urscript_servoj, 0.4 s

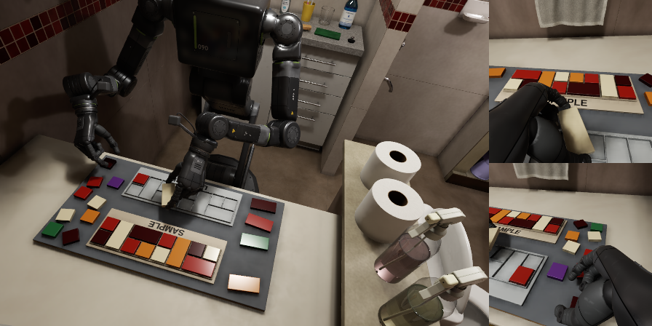R joints 14 27 -2 114 -131 75 -149, 473 -198 863, 1 58 -82, 100 -4 -1, 26, tips 15 19 124, 15 75 125, 6 43 74, -10 41 66, -21 39 60. L joints 34 14 -39 104 8 -76 79, 545 23 863, 22 -52 -82, -92 -39 0, 49, tips 15 -3 124, 15 -90 125, 6 -44 67, -10 -41 60, -21 -40 54. Torso joints 276. Base. Camera 985 270 1515, -69 -8 -72, -23 97 11
servoj([0.2507, 0.4749, -0.0288, 1.9831, -2.2921, 1.3082, -2.6025]) # right
rq_move(187) # right
set_thumb([0.015, 0.019, 0.124]) # right
set_index([0.015, 0.075, 0.125]) # right
set_middle([0.006, 0.043, 0.074]) # right
set_ring([-0.010, 0.041, 0.066]) # right
set_little([-0.021, 0.039, 0.060]) # right
servoj([0.6013, 0.2482, -0.6831, 1.8194, 0.1407, -1.3204, 1.3866]) # left
rq_move(125) # left
set_thumb([0.015, -0.003, 0.124]) # left
set_index([0.015, -0.090, 0.125]) # left
set_middle([0.006, -0.044, 0.067]) # left
set_ring([-0.010, -0.041, 0.060]) # left
set_little([-0.021, -0.040, 0.054]) # left
set_torso([0.276])
set_base([0.000, 0.000, 0.0000])

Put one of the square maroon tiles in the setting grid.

servoj([0.1944, 0.5045, 0.0242, 1.9632, -2.2416, 1.2716, -2.6594]) # right
rq_move(186) # right
set_index([0.015, 0.074, 0.125]) # right
set_middle([0.006, 0.044, 0.074]) # right
servoj([0.6586, 0.2444, -0.7684, 1.7454, 0.4090, -1.1598, 1.1289]) # left
rq_move(163) # left
set_thumb([0.015, -0.008, 0.125]) # left
set_index([0.015, -0.084, 0.125]) # left
set_base([0.000, 0.000, -0.0001])
